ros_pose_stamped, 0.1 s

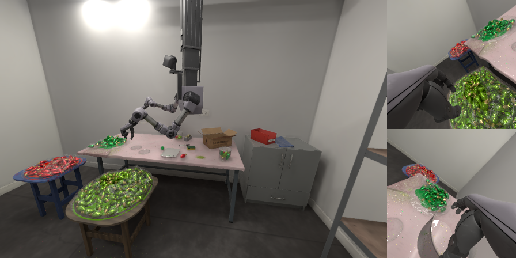R 468 -491 1077, 0 1 -100, 87 -50 -1, 96, tips 15 -23 118, 26 109 122, 5 107 125, -16 103 122, -39 99 104. L 564 184 1020, 0 0 -100, -92 39 0, 19, tips 15 -23 124, 22 -70 126, 5 -43 74, -11 -40 66, -27 -37 60. Base. Camera 414 1348 1391, -31 -91 -26, -95 32 2
right_pose: {position: {x: 0.4678, y: -0.4906, z: 1.0768}, orientation: {x: -0.865, y: -0.501, z: 0.001, w: 0.003}}
right_gripper: {position: 0.0960}
right_thumb: {thumb_x: 0.0148, thumb_y: -0.0225, thumb_z: 0.1184}
right_index: {index_x: 0.0264, index_y: 0.1094, index_z: 0.1225}
right_middle: {middle_x: 0.0050, middle_y: 0.1066, middle_z: 0.1253}
right_ring: {ring_x: -0.0158, ring_y: 0.1030, ring_z: 0.1220}
right_little: {little_x: -0.0390, little_y: 0.0989, little_z: 0.1044}
left_pose: {position: {x: 0.5635, y: 0.1838, z: 1.0202}, orientation: {x: 0.554, y: -0.833, z: 0.001, w: 0.001}}
left_gripper: {position: 0.0187}
left_thumb: {thumb_x: 0.0153, thumb_y: -0.0228, thumb_z: 0.1244}
left_index: {index_x: 0.0225, index_y: -0.0695, index_z: 0.1261}
left_middle: {middle_x: 0.0050, middle_y: -0.0434, middle_z: 0.0741}
left_ring: {ring_x: -0.0113, ring_y: -0.0400, ring_z: 0.0656}
left_little: {little_x: -0.0270, little_y: -0.0373, little_z: 0.0597}
base: {forward: 0.0000, left: 0.0000, turn_left: 0.000}

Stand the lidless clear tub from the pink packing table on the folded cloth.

right_pose: {position: {x: 0.4671, y: -0.4902, z: 1.0765}, orientation: {x: -0.866, y: -0.501, z: 0.002, w: 0.003}}
right_thumb: {thumb_x: 0.0144, thumb_y: -0.0192, thumb_z: 0.1198}
right_index: {index_x: 0.0283, index_y: 0.1037, index_z: 0.1244}
right_middle: {middle_x: 0.0040, middle_y: 0.1027, middle_z: 0.1260}
right_ring: {ring_x: -0.0158, ring_y: 0.1013, ring_z: 0.1220}
right_little: {little_x: -0.0393, little_y: 0.0989, little_z: 0.1044}
left_pose: {position: {x: 0.5631, y: 0.1844, z: 1.0202}, orientation: {x: 0.554, y: -0.833, z: 0.001, w: 0.001}}
left_gripper: {position: 0.0190}
left_thumb: {thumb_x: 0.0150, thumb_y: -0.0226, thumb_z: 0.1243}
left_middle: {middle_x: 0.0050, middle_y: -0.0433, middle_z: 0.0744}
left_ring: {ring_x: -0.0116, ring_y: -0.0403, ring_z: 0.0655}
left_little: {little_x: -0.0275, little_y: -0.0372, little_z: 0.0598}
base: {forward: -0.0477, left: 0.0410, turn_left: -0.080}
